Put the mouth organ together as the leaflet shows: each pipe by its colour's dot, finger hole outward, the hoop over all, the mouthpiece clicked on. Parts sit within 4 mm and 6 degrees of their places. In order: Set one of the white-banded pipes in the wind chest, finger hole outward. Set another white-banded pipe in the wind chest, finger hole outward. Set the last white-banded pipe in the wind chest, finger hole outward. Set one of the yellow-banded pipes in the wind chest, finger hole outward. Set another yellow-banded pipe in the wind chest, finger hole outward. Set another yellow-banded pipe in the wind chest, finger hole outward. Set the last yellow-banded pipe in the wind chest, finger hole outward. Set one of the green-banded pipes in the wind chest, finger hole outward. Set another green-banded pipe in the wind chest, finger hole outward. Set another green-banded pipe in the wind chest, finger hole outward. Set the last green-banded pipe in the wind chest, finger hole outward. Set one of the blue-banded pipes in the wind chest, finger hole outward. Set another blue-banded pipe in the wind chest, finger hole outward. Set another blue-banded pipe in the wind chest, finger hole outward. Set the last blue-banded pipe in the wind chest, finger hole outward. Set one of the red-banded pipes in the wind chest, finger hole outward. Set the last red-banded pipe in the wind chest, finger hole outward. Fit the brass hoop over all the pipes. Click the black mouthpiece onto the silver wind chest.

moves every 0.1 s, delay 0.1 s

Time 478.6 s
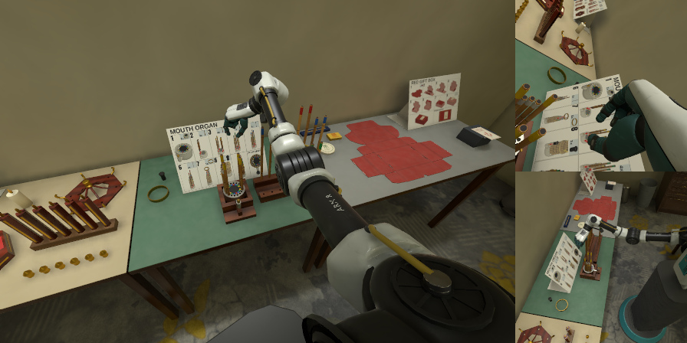C544 R480610419478596516403477504009t515530624i515564626m507543574r490540566l478539559e526582337 E468544

R522444502497508497500
R534456505495513494500
R545474507492518492500
R549490509491520491500
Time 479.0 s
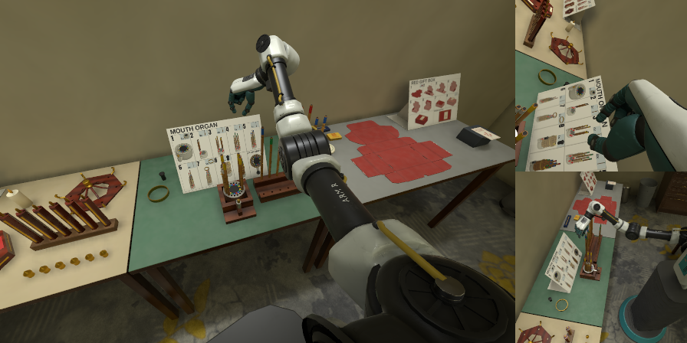C544 R490590421486598514403483517009t515530624i515564626m507543574r490540566l478539559e528573340 E468544

R550505509490521492500
R546516508491520493500
R537534506493514495500
R525549503496508496500
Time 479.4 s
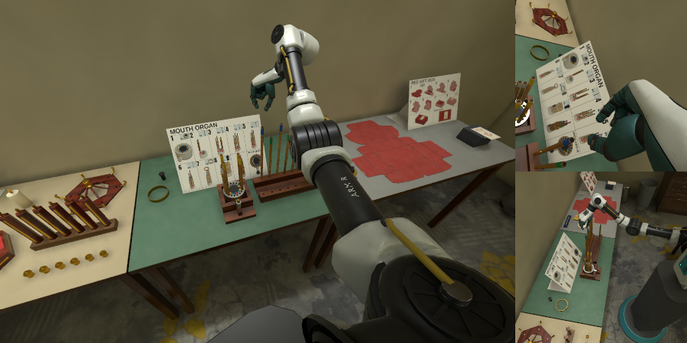C544 R510594425498600503410497544009t515530624i515564626m507543574r490540566l478539559e534571340 E468544

R514553501
R509547499500502499500
R505535498
R502524498
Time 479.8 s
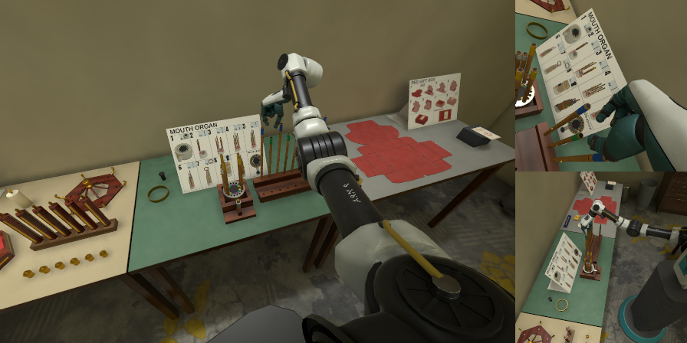C544 R516614426500600500413500549009t515530624i515564626m507543574r490540566l478539559e537580338 E468544

R500511498
R499504497
hold
hold
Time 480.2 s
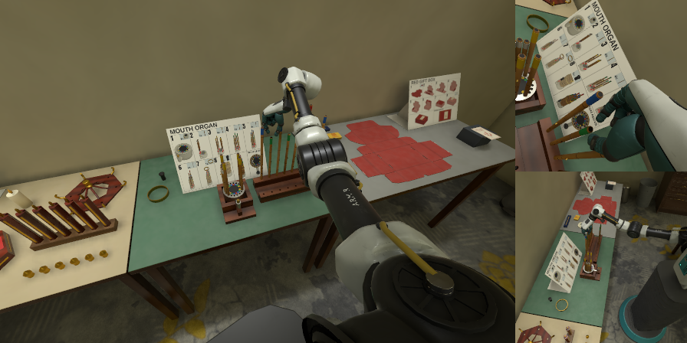C544 R516619427500600500413500549009t515530624i515564626m507543574r490540566l478539559e537581338 E468544

hold
R499505498
R498513499
R498517499
R498515499t500505500i501495500
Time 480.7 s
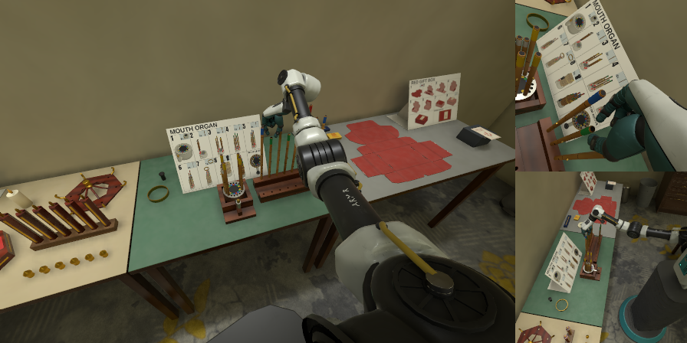C544 R516623427500600500413500549009t515530624i515564626m507543574r490540566l478539559e536581338 E468544

R499509498
Rt500505500i501494500
Rt500505500i500495500
Rt500505500i500495500
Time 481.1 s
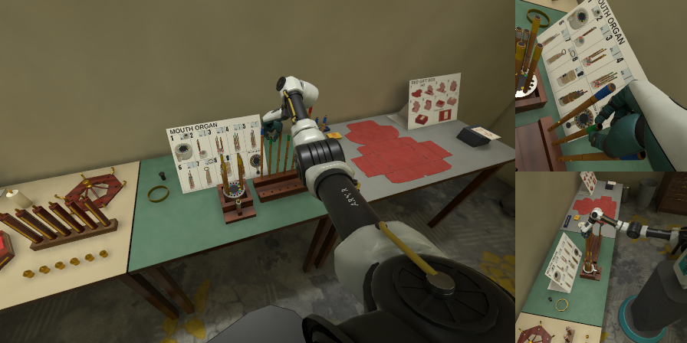C544 R515626427500600500413500549002t515534625i516559626m507544574r490540566l478539559e536580338 E468544

Rt500503499i500496499
Rt501507497i502492497m500500498r500500498l501500498
R500498497t501509496i502490496m500500497r500500497
R500496497i501491497m500500497r500500497l501500497
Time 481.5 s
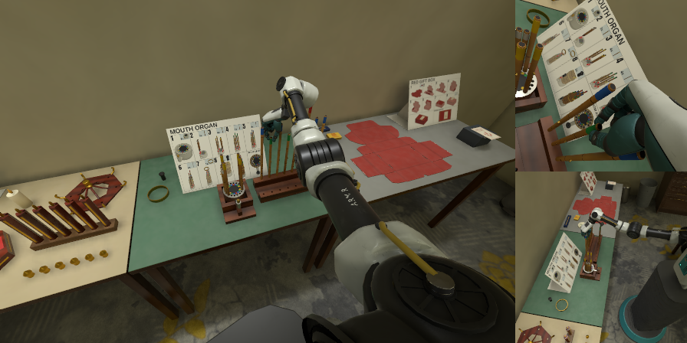C544 R515626427500600500413500549000t515535624i516557626m507544573r490540565l479539558e536580338 E468544

R500485497t501511497i501491497m500500497r500500497
R500473497m500500497r500500497l501500498
R500461496m500500497r500500497l500500498
R500458494500501500500
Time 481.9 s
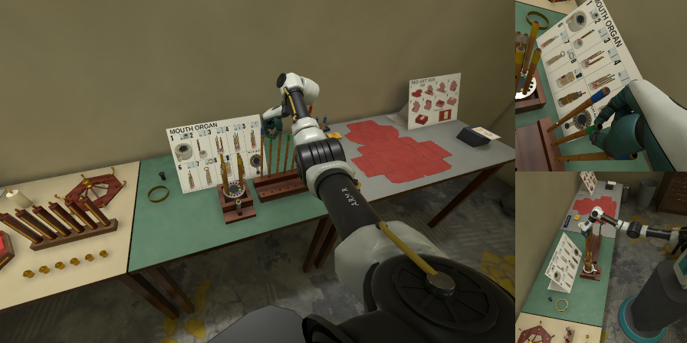C544 R515620427500600500413500549000t515536624i516557626m507544569r490540561l479540555e536579339 E468544

R500462488500504500500t501510497i502490497m500500497r500501497l500500498
R499469483500508500500
R494480478500511500500m500500497r500501498l500501498
R487486477500513501500
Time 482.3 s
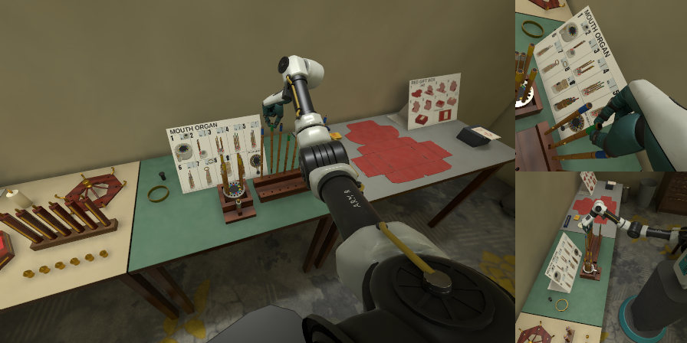C544 R515607423500600501417500555000t515536624i517557626m507544566r490541558l479540553e540587336 E468544

R482493471499516500500m500501498r499501498
R479496464499520500500m500501498l500501499
R473498458499524500500
R468498457500526500500
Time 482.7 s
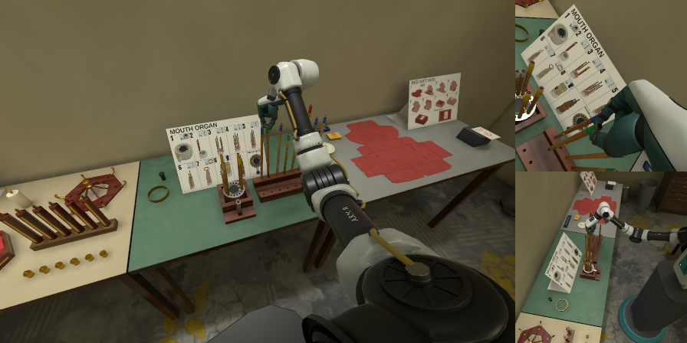C544 R508605412500600500432500573000t515536624i517557626m507545563r490542556l478541552e540601329 E468544

R462498459500527500500
R460499463499526500500t502510497r500501500
R460499470499523500500
R462499476499520500500
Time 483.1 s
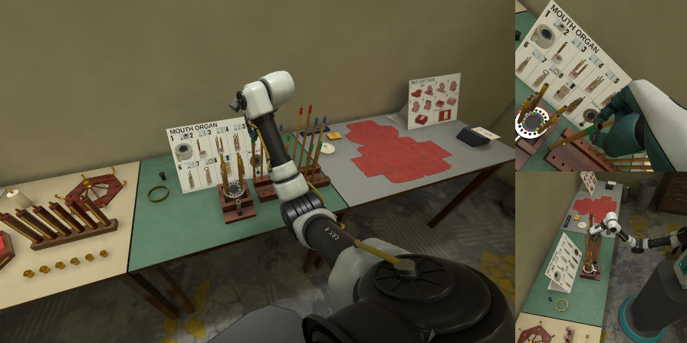C544 R494605397499600500462499592000t515536624i517557626m507545563r490542556l478541551e521611319 E468544

R467498481500516499500
R473498484500514499500
R478500489500510499500
R481503495500507499500
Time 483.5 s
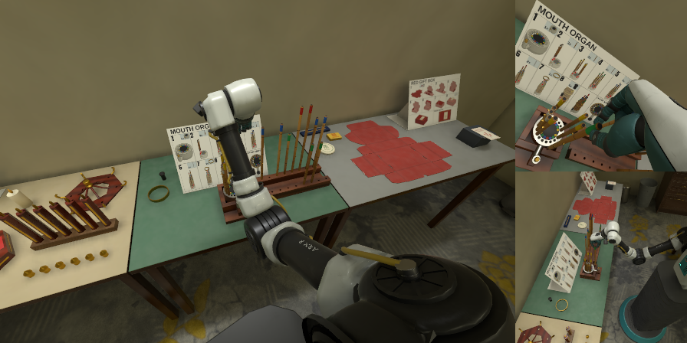C544 R483605390499600501483499599000t515536624i517557626m507545563r490543556l478541551e505611312 E468544

R486503499
hold
hold
R500498499
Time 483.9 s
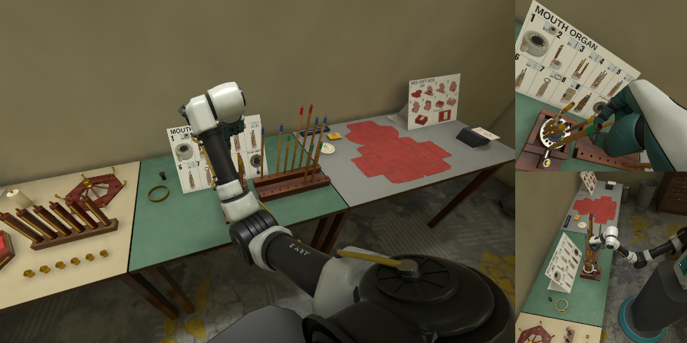C544 R479606390500600500487500599000t515536624i517557626m507545563r490543556l478541551e502610310 E468544

hold
hold
R498499499
R496500500501501501500
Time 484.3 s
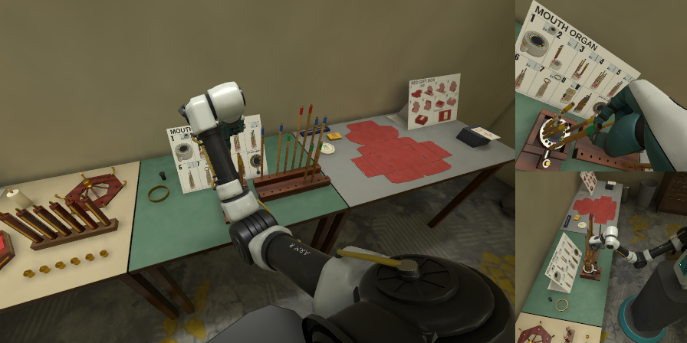C544 R478606390500600500487500599000t515536624i517557626m507545563r490543556l478541551e501610310 E468544

R495501500502502501500
R496501500
R496500500502501500500
R496500500502501500500
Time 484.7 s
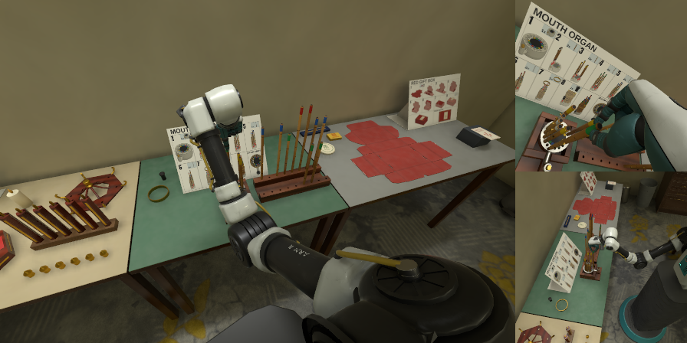C544 R477607391500600503489497599000t515536624i517557626m507545563r490543556l478541551e500611309 E468544

R495501500502502500500
R496501500
R497500499501501500500
hold
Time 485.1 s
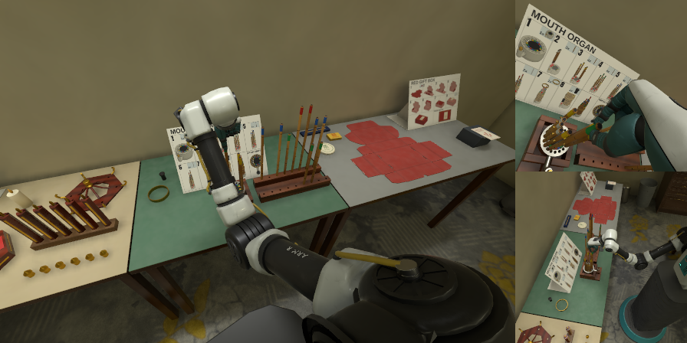C544 R475608392500600504491496600000t515536624i517557626m507545563r490543556l478541551e499611308 E468544

hold
hold
R500499499
R500501499
R501502499
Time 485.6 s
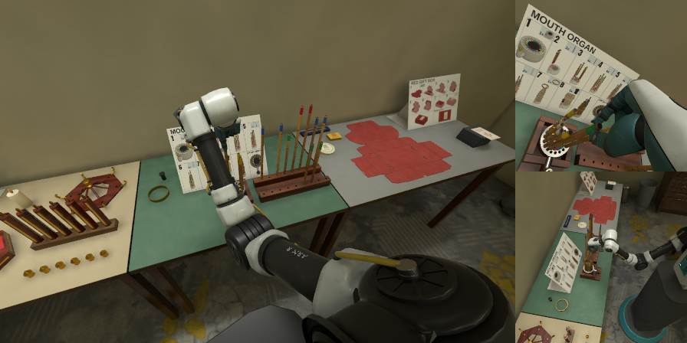C544 R475608392499600505491495600000t515536624i517557626m507545563r490543556l478541551e499611308 E468544

R501502499t503510497
hold
hold
hold
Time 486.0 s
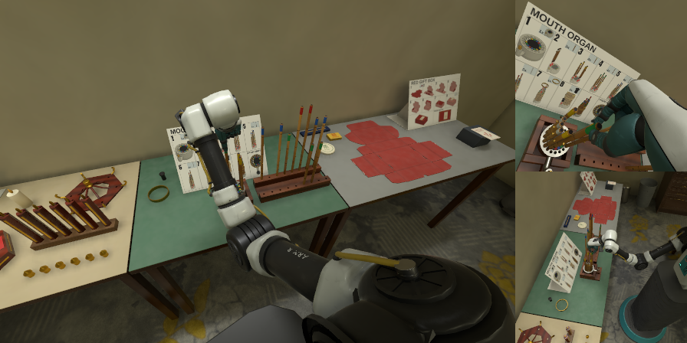C544 R476609392499600505491495600000t516536624i517557626m507545563r490543556l478541551e500612308 E468544

R499506498500501500500
R499513497
R499519497500502500500
R499516498
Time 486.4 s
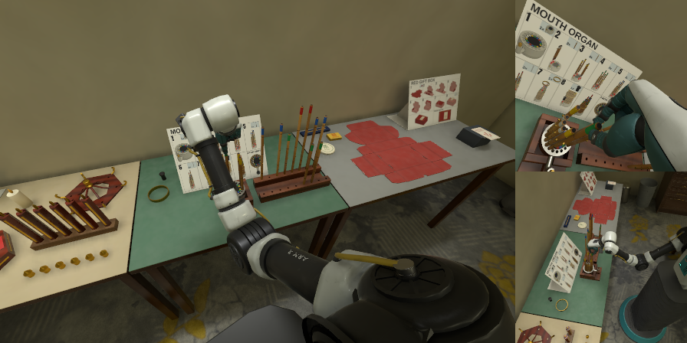C544 R476614391499600504493495600000t516536624i517557626m507545563r490543556l478541551e501614306 E468544

R499511498
hold
hold
hold
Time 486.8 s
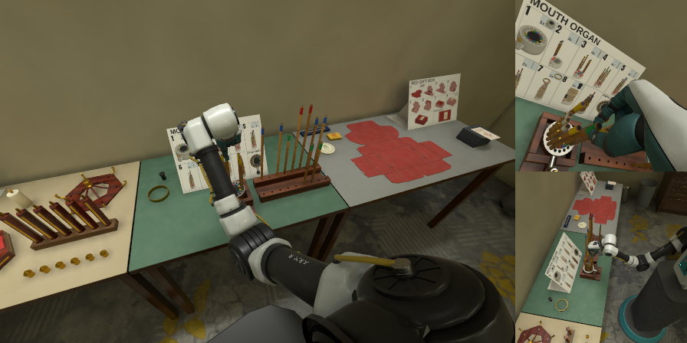C544 R475617391499600505493495600000t516536624i517557626m507545563r490543556l478541551e501615304 E468544

hold
R500498499500499500500
R500498499500498500500
R500498499500498500500t500507498i500492497
Rt500502499i500497499
Rt500499500i500501500
